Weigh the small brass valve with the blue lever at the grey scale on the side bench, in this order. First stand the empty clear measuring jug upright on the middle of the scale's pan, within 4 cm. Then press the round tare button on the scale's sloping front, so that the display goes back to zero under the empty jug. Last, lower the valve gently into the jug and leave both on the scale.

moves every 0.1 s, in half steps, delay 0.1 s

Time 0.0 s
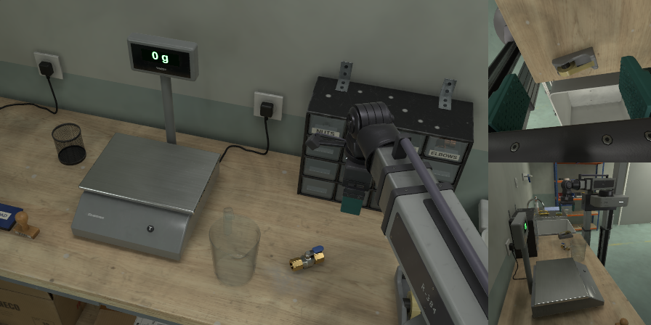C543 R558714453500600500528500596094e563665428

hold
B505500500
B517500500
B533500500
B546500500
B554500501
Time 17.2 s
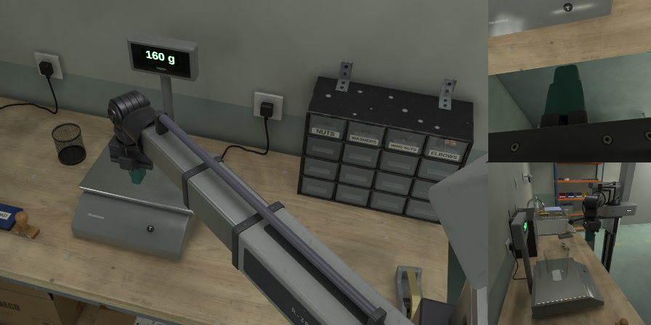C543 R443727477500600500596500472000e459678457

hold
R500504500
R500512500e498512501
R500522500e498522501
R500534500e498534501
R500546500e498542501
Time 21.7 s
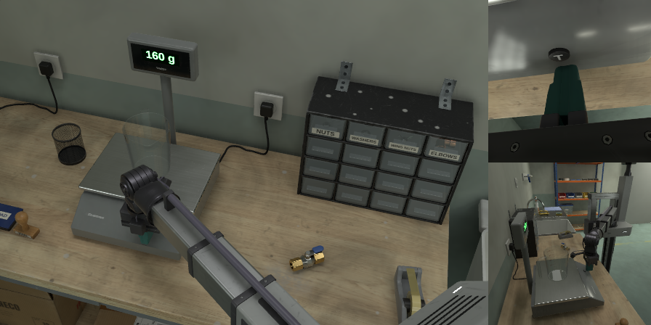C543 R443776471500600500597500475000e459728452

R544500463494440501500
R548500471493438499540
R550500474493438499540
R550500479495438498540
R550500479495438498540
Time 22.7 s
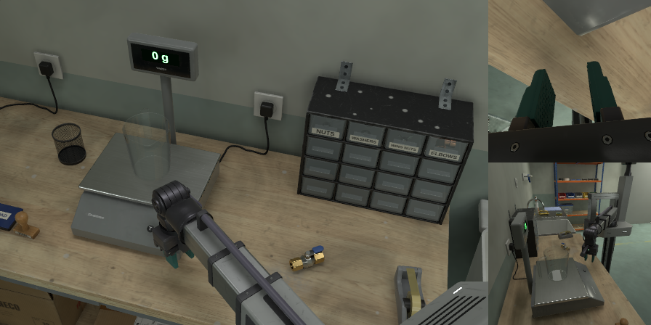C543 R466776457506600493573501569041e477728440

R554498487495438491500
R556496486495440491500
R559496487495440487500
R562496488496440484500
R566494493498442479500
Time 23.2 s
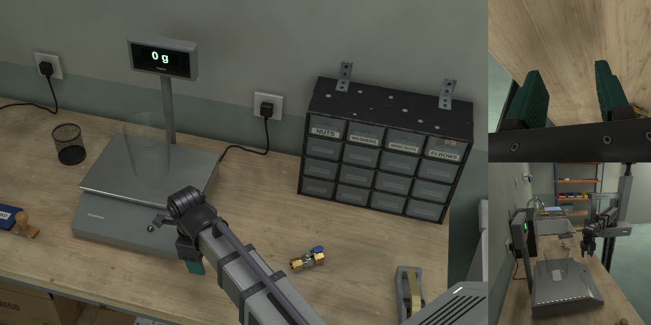C543 R479776454516598495528501596050e485727436

R570490495499442476500
R576484499502446470500
R578476502506450463500
R582468507511458456500
R583456513514466450500
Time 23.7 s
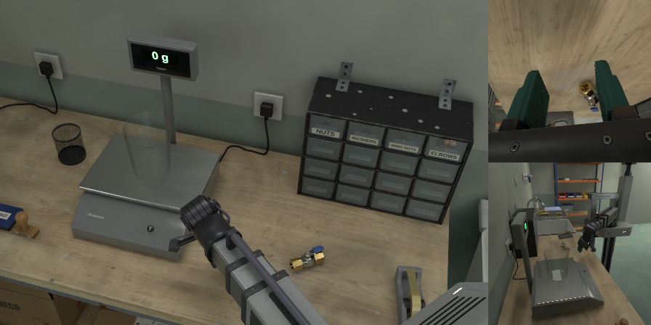C543 R497773453538592507481500598050e492728428

R583444517519478445500
R581432521521488441500
R577422523523496441500
R574412525525498440500
R574404525525500440500
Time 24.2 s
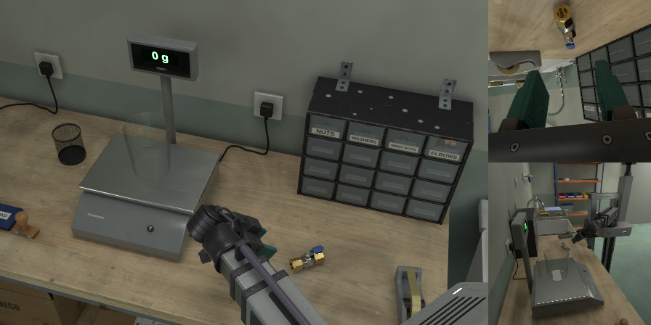C543 R517759457571565528463500593050e496728422

R570402522524500442500
R557416518520500451500
R539436514516500462500
R519462506
R506482503506500490500
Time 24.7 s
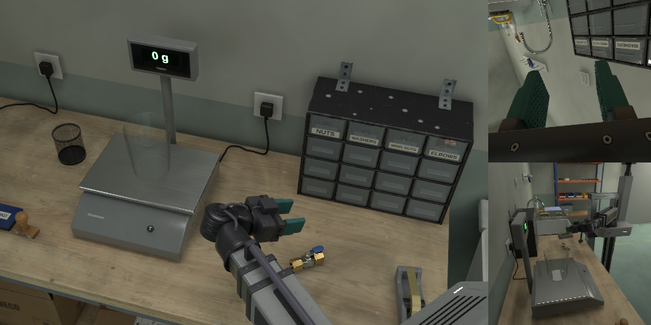C543 R532740462590525535463501593050e501728423

R501494502
hold
hold
R500502500
R500512500e500512500
R500528500e500526500
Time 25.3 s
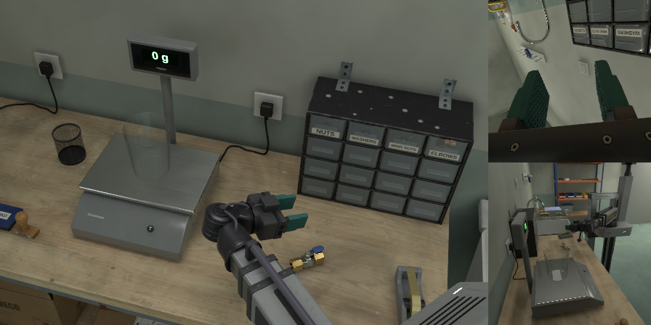C543 R533738462591521536463500593050e501728423

R500542500e500540500
R500554500e500548500
R500564500e501550502
R500560500e501548502
R500558500e500548500
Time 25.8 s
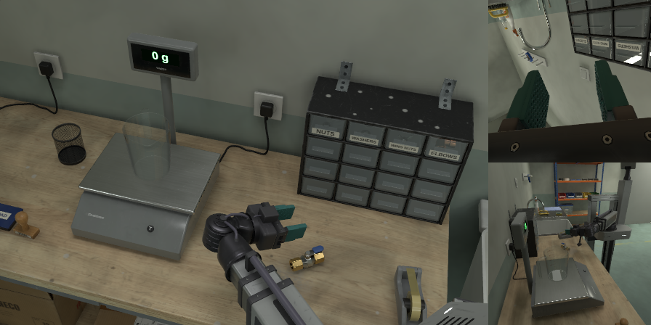C543 R533748462591522536463500593050e501737423

R500556500e500548500
R500556500e500548500
R500556500e500548500
R500554500e500548500
R500554500e500548500
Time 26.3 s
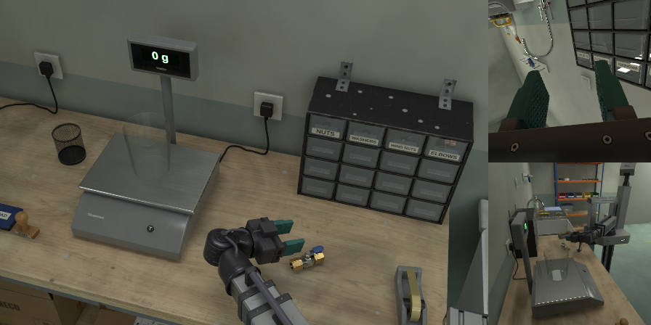C543 R533761462591522536463500593050e501750423

R500554500e500548500
R500548500e498548501
R500534500e498540501
R500518500
hold
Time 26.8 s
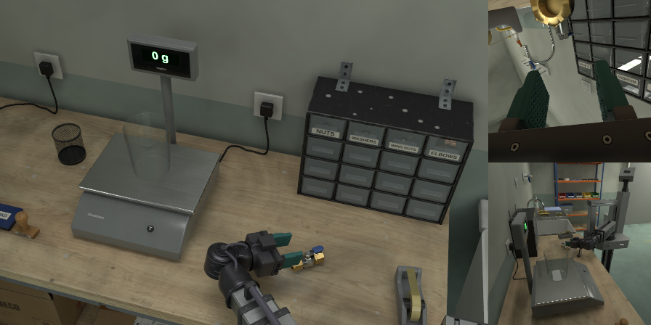C543 R533772462591521536463500593050e501762423

hold
hold
hold
R500512500497500506500
R503526501494500514500
R505540502491500523500
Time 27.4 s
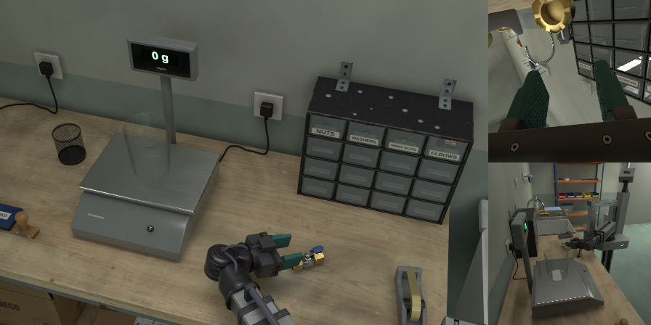C543 R533773462591522536463500593050e501762423

R507546501489500526500
R507550501488500529500
R504550500488498529500
R504540500491498525500
R502528499493500517500
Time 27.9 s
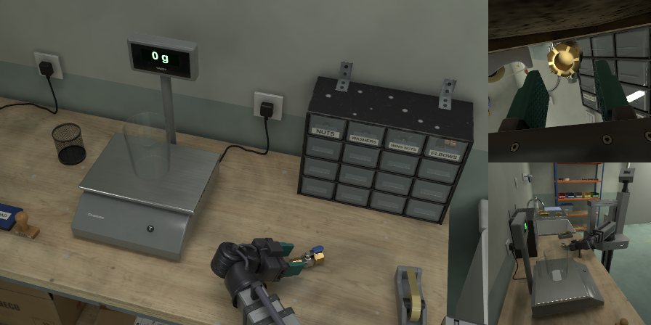C543 R535784462584544533463500593050e505762424

R500516500496500509500
hold
hold
R502500499500500500460
R502500499500500500460
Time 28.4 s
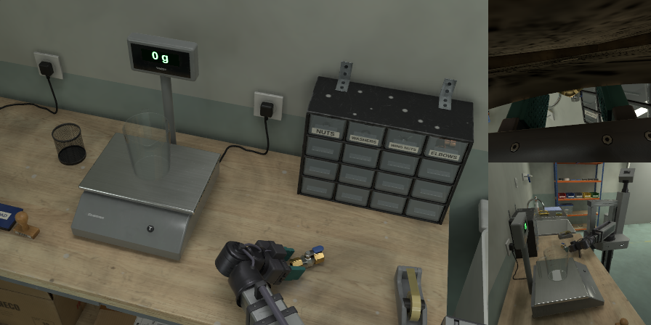C543 R535788462580551532462501593050e507762424

R500500500500500500460
hold
R500500500500500500460
R500500500500500500463
hold
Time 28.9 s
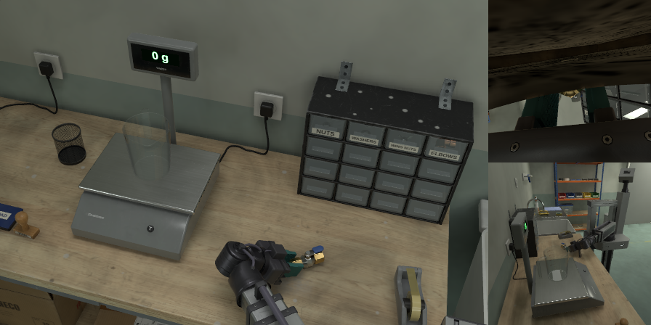C543 R535788462580552532462501593026e507762424

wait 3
R500498500
R500494500
R500486500e500488500
R500478500e500478500
R500470500e500472500
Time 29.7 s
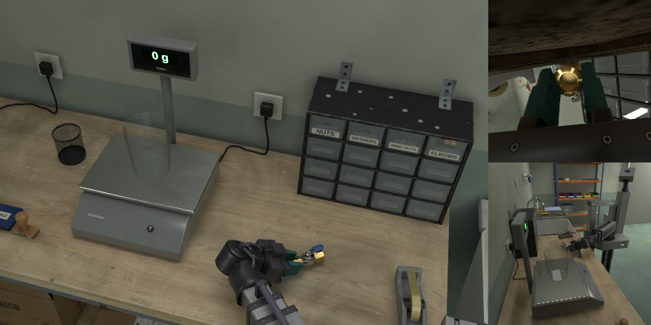C543 R535786462579552532462501593026e507761424

R500462500e500466500
R500456500e500458500
R500450500e499456498
R500444500e497452499
R500438500e497452499
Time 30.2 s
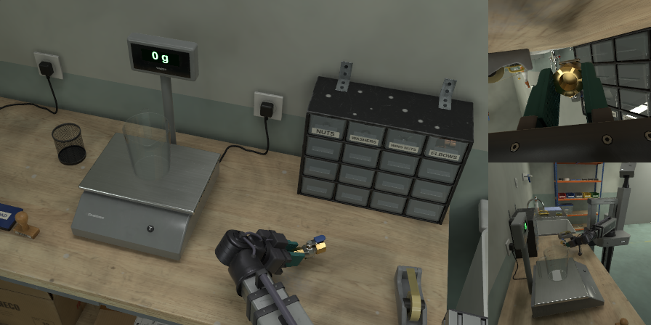C543 R535776462579552532462501593026e507752424

R500436500e496452497
R500438500500500500500e497452499
R500442500e499452498
R500442500e500452500
R500444500e500452500
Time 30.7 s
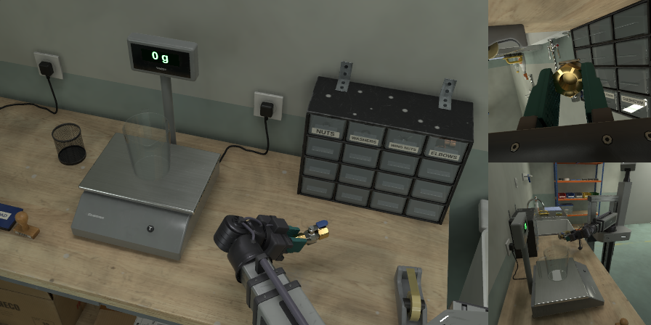C543 R535763462581550532462501593026e507740424

R500444500e500452500
R500442500e499452498
R500442500e499450498
R500446500e500452500
R500444500e500452500
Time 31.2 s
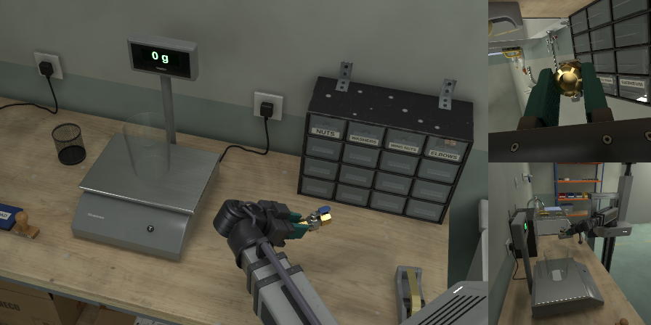C543 R535750462581550532462501593026e507727424

R500444500e499452498
R499442498e499452498
R499442498e499452498
R500444500e500452500
R500444500e500452500
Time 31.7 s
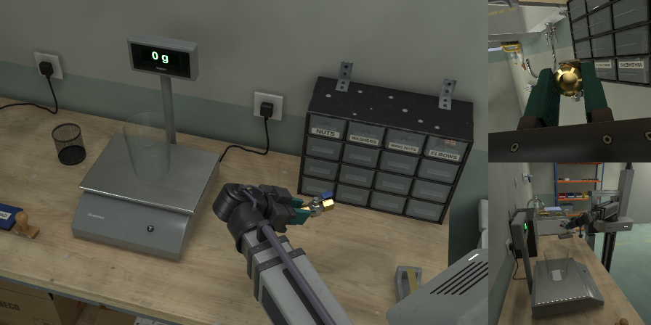C543 R535738462581550532462501593026e507715424

R500444500e500452500
R500442500e500452500
R500444500e500452500
R500444500e500452500
R500444500e500452500
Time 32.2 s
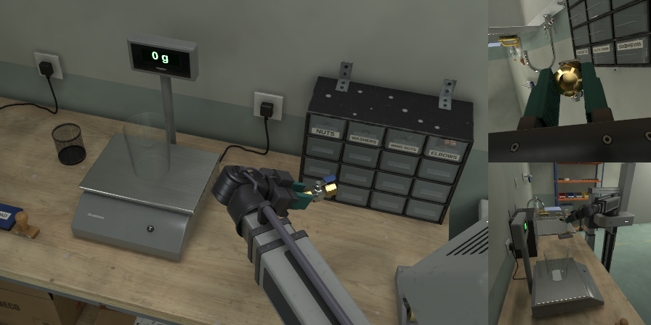C543 R535725462581550532462501593026e507702424

R500444500e500452500
R500442500e500450500
R500444500e500452500
R500444500e499452498
R500444500e500452500
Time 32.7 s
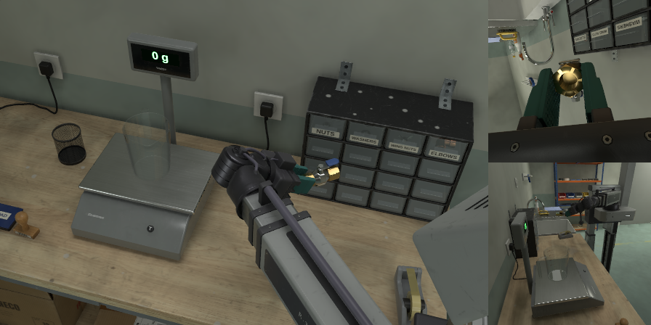C543 R535713462580550532462501593026e507690424

R500442500e499452498
R499442498e499452498
R499444498e499452498
R500446500e500452500
R500446500e500452500
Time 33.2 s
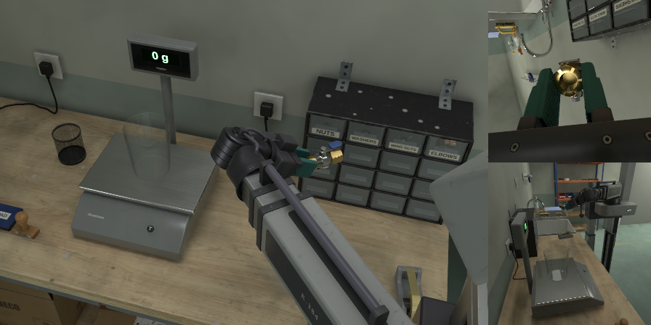C543 R535700462581550532462501593026e507677424

R500448500e500452500
R500454500e503452501
R500462500e503458501
R500470500e502468499
R500480500e502480499
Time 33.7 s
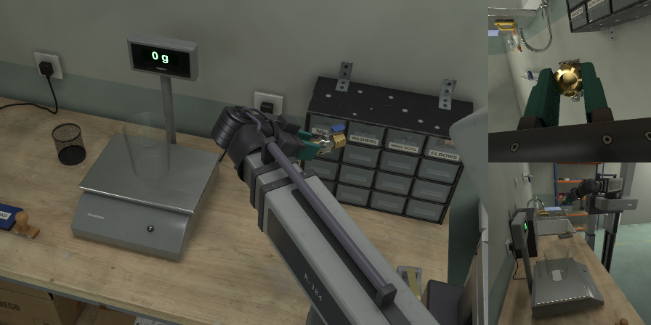C543 R535690462580551532462501593026e507665424

R500488500e500488500
Re500494500
hold
hold
R480516510497500511500
R458534524490500523500
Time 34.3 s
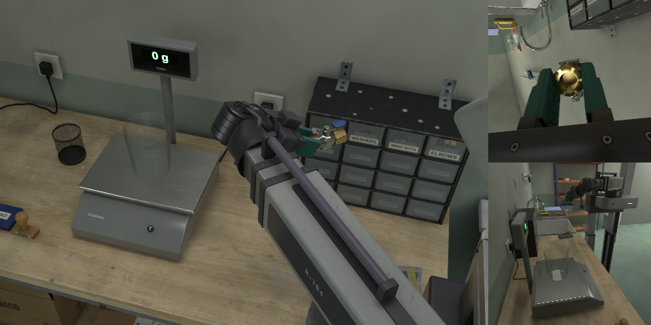C543 R535688463580551532462501593026e507663424

R434552539485500537500
R420560546483500545500
R413560550480500549500
R411556551479500550500
R410552552479500551500
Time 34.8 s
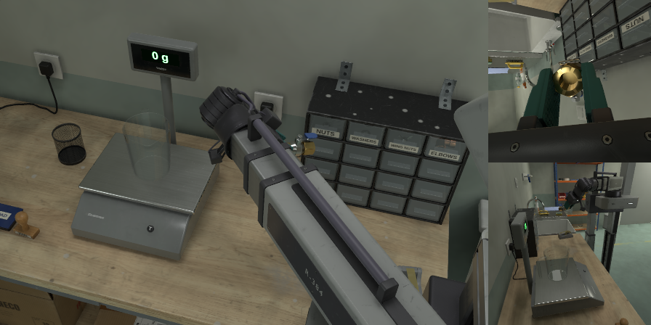C543 R520699471561576524463501593026e501662437

R410544552479500551500
R410536552481498550500
R408528553481498550500
R404520554479500551500
R399510557479500551500
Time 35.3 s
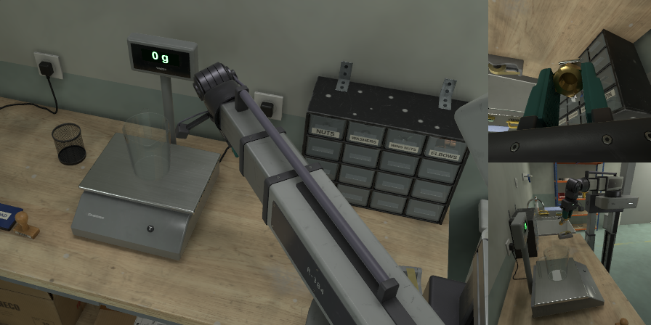C543 R497710484523597509462501592026e496662457

R392502561481500550500
R388494565482500548500
R387490568482500543500
R385486569485500540500
R386486571489500531500
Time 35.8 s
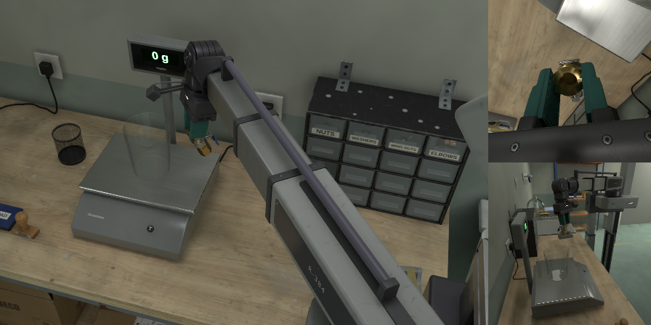C543 R471710499483598492462501592026e489662480

R386490571492500520500
R389494572
R393498572
R411498558501500502500
R436500542
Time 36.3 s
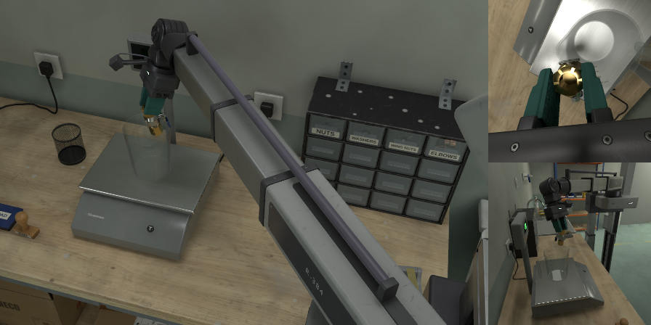C543 R444708516469594486461501592026e470662501

R466500522
hold
hold
hold
hold
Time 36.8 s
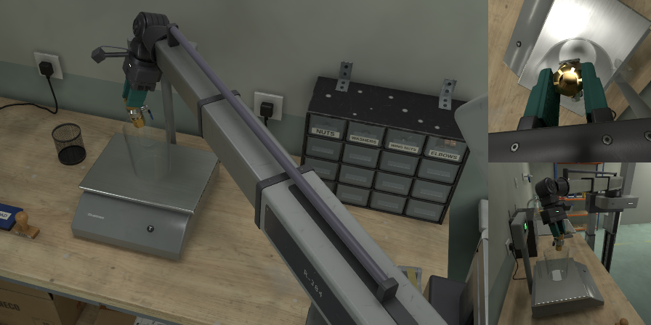C543 R435708522468594486461501592026e462662507

R500500500
R500508500e502510499
R500520500e502522499
R500536500e502536499
R500550500e499544498
R500562500e496550497
R500562500e498550496
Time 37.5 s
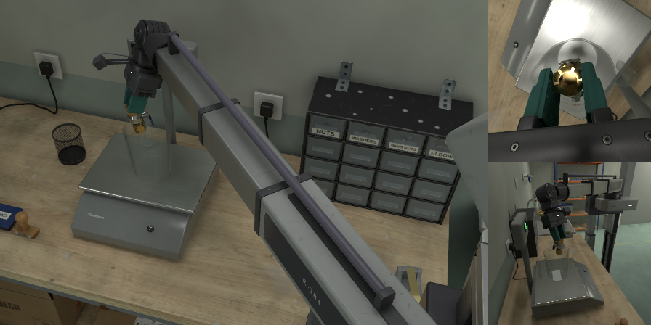C543 R435714522468594486461501592026e462668506

R500560500e499548498
R502556499e502548499
R502556499e502548499
R500558500e502548499
R500558500e500548500
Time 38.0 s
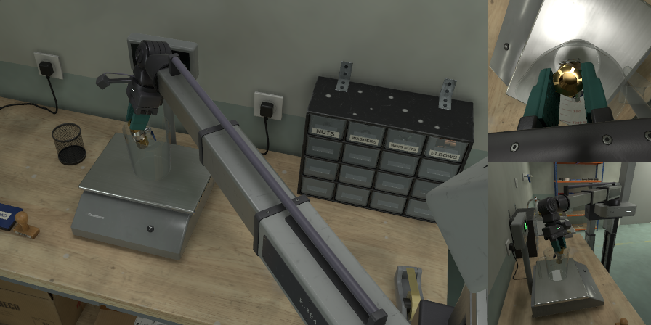C543 R435727522469594487461501592026e462681506

R500558500e500548500
R500554500e502548499
R500544500e505548502
R500528500e504530500
hold
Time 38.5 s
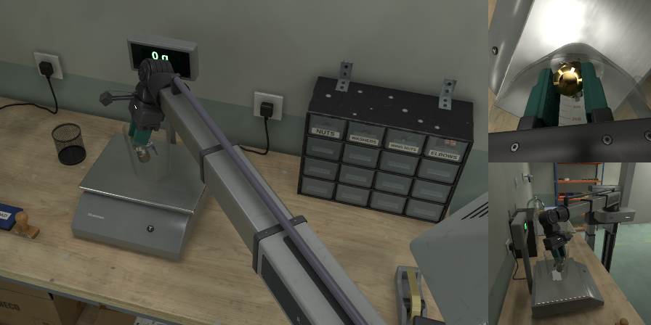C543 R435739522468594486461501592026e462693506

R502498499
hold
hold
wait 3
R500502500
R500504500
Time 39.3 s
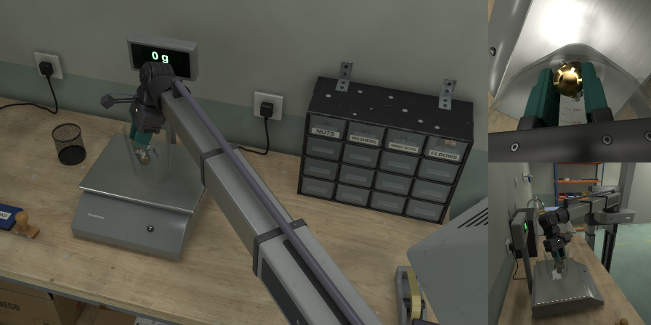C543 R435740522468594486461501592026e462694506

R500506500
R500506500
R500508500
R500508500
R500510500e502512499
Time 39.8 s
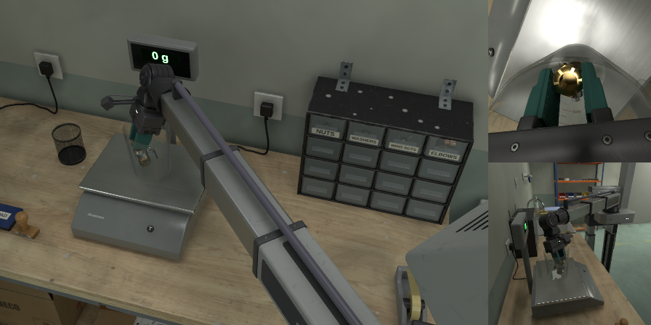C543 R435742522468594486461501592026e462696507

R500510500e502512499
R502510499e502512499
R502510499e502512499
R500510500e502512499
R500510500e500512500
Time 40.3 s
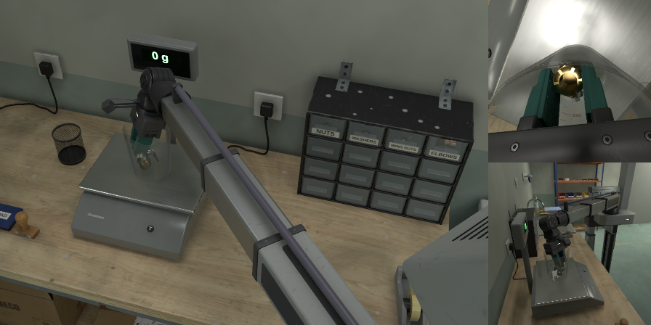C543 R435744522468594486461501592026e462698506

R500510500e502512499
R500508500e502510499
R500508500e502510499
R500506500e502508499
R500498500
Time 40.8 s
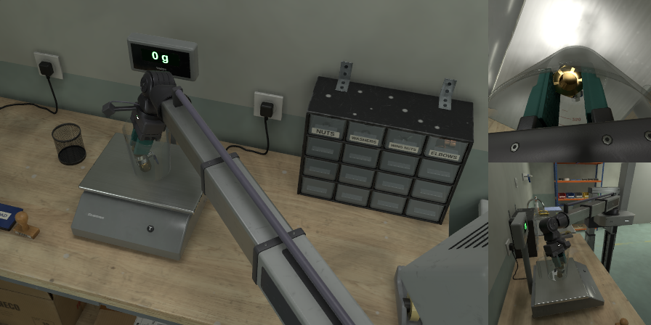C543 R435746522468594486462500592026e462701507

hold
hold
hold
hold
R500502500500500500510
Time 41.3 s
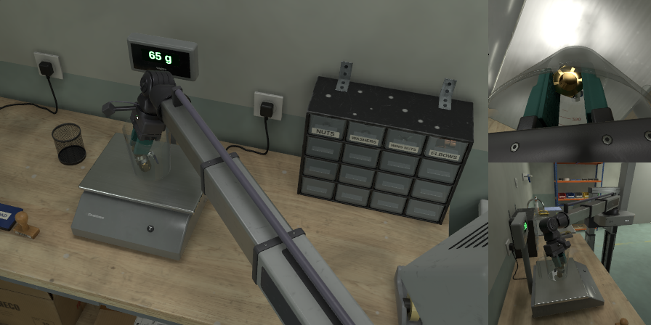C543 R435746522468594486461501592026e462700507

R500502500500500500508
hold
hold
hold
hold
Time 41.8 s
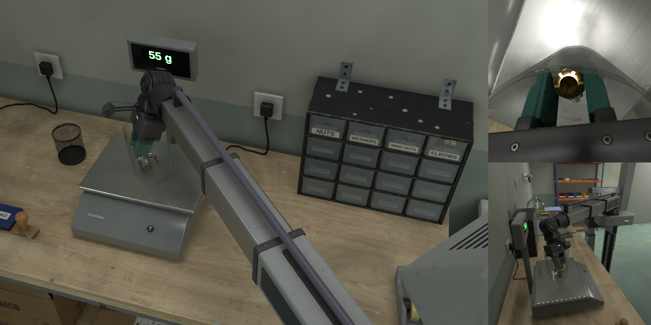C543 R435746522468594486461500592033e462701506

hold
hold
R500498500
R500488500e500488500
R500472500e500472500
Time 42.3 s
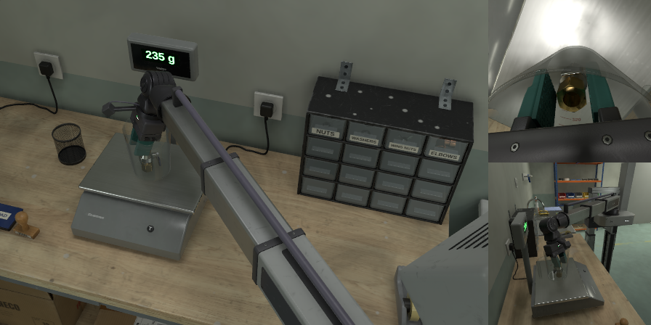C543 R435746522468594486461501592034e462700507

R500454500e503458501
R500440500e505452502
R500438500e505450502
R500438500e503452501
R500438500e503452501
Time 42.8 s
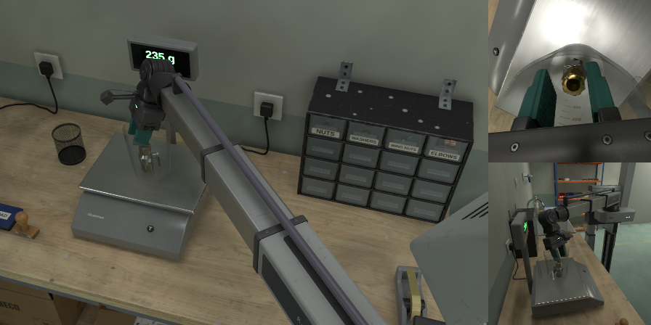C543 R435736522467593486462501592034e462691507

R500442500e500452500
R500444500e500452500
R500454500e496452497
R500470500e497468499
hold
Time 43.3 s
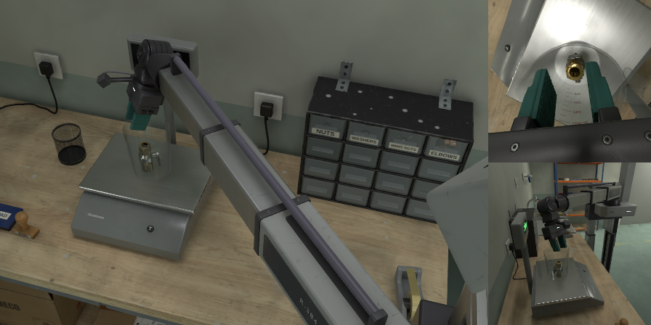C543 R435724522468594486461501592034e462678507

hold
R503502496500500500540
R517504477503500494540
R534508453506500486540
R553510425510500477540
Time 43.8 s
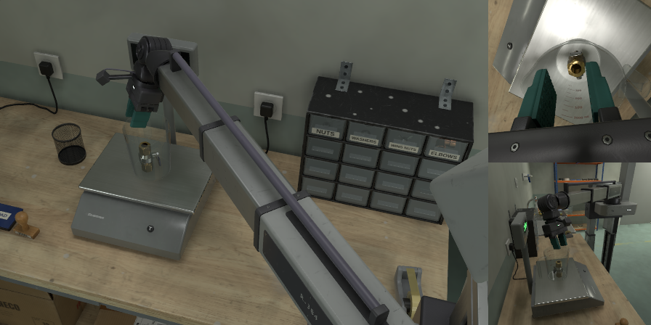C543 R436723521469594487461500592034e463677505

R566512407512500471540
R573510399513500468540
R573508401513500468535
R559504419509500475500
R542502442506500481500
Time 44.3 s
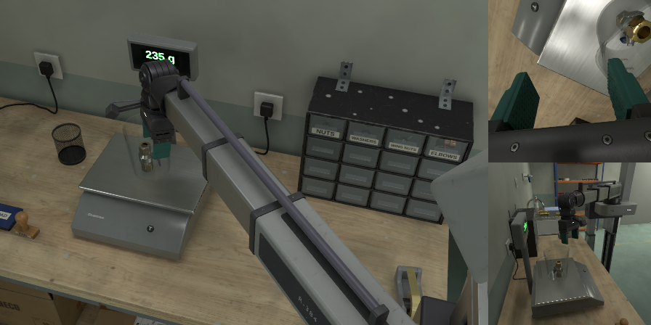C543 R452725499491600497462500592077e468677479

R523500470503500489500
R508500489
hold
hold
hold
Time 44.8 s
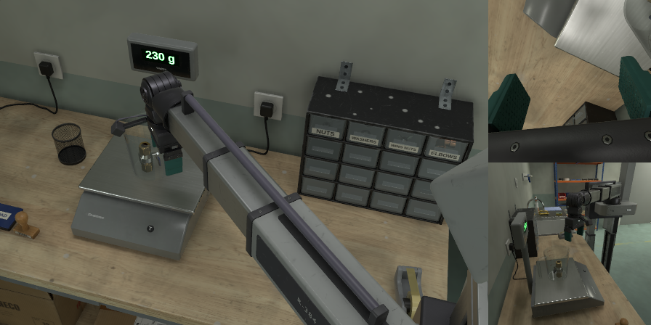C543 R457726492500600500462500592094e470677470

hold
hold
hold
hold
hold
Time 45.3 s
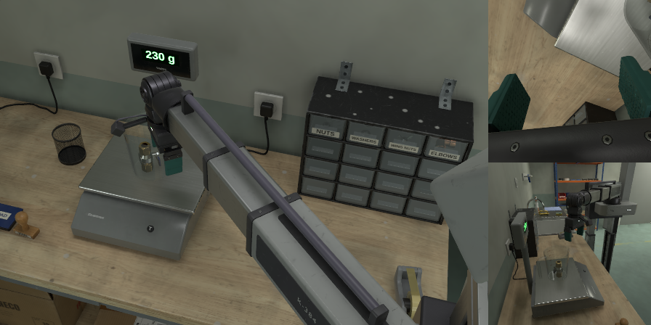C543 R457726492500600500462500592094e470677470

hold
hold
hold
hold
hold
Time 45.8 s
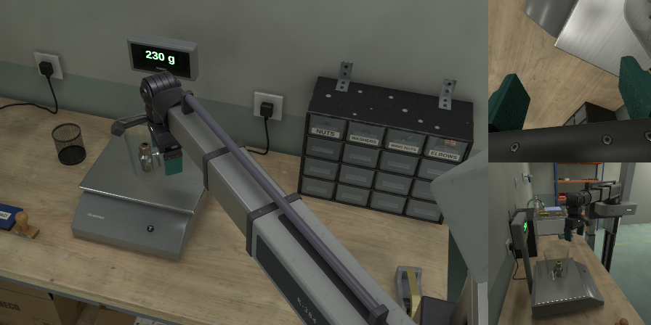C543 R457726492500600500462500592094e470677470

done
